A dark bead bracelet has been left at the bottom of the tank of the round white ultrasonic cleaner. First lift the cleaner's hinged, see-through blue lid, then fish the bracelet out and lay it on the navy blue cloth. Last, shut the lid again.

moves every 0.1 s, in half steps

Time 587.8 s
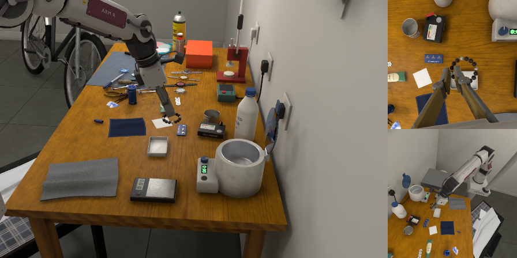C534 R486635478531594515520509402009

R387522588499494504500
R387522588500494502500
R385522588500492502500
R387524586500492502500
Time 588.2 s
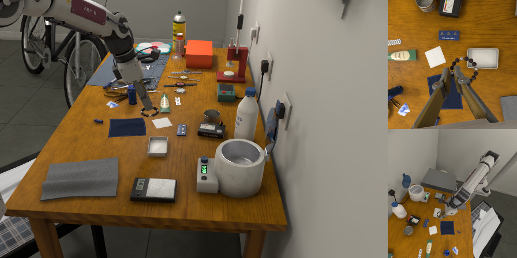C534 R468639492529594515524509403009

R392536583
R402552577500494502500
R419574563
R439592546
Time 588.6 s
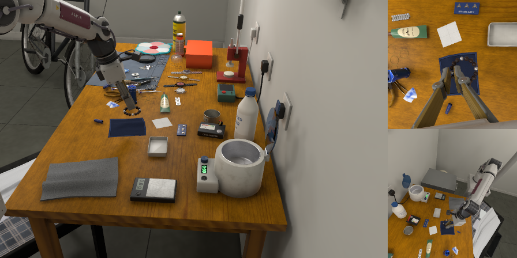C534 R452647504528595516526508404009

R461592529
R476582517
R490562508
R495546505
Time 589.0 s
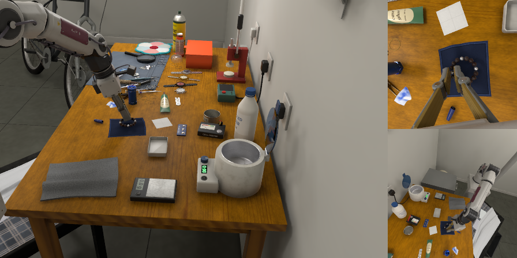C534 R448660507528595516526508404009

R500528502
R500514500
hold
hold
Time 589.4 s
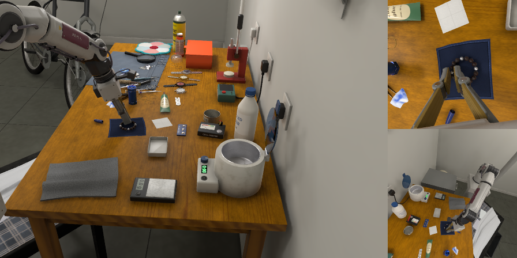C534 R448663507528595516526509404009

hold
hold
R500500500500500500506
hold
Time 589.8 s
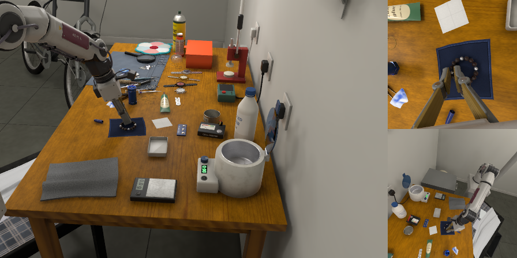C534 R448663507528595516526509404009

hold
hold
hold
hold
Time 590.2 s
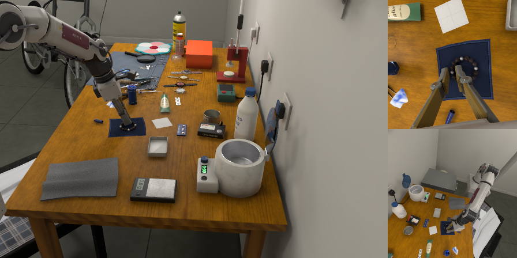C534 R448663507528595516526509404016

R500484500
R502460498
R509426494500500498500
R519398488501502496500
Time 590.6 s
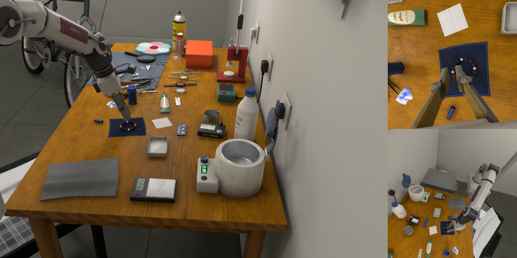C534 R449656506528594516527509404016

R532382476499504494500
R549380463500506492500
R566392449498508489524
R583408438498508489500
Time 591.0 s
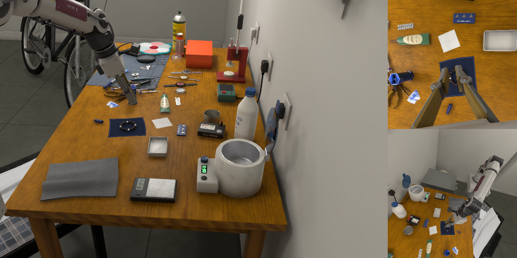C534 R457637501533593516524508403016

R595426428497510487500
R604438424497510485500
R607446421497510485500
R607450421499510485500
